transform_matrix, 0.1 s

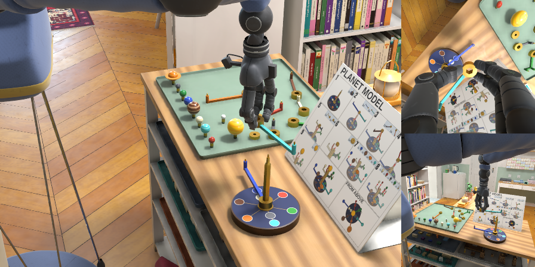R 661 -301 201, 4 -1 -100, 61 79 2, 21, tips 0 -21 175, 15 21 176, -15 23 177. Base. Camera 273 -1669 1047, 15 83 -53, 98 -18 -1
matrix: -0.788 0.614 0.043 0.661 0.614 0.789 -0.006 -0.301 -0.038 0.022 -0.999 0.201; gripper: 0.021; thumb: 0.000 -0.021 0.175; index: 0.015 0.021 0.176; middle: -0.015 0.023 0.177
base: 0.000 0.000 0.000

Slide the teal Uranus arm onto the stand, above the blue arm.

matrix: -0.683 0.729 0.045 0.658 0.729 0.684 -0.021 -0.353 -0.046 0.019 -0.999 0.207; gripper: 0.006; thumb: 0.000 0.001 0.165; index: 0.015 0.006 0.171; middle: -0.015 0.003 0.170
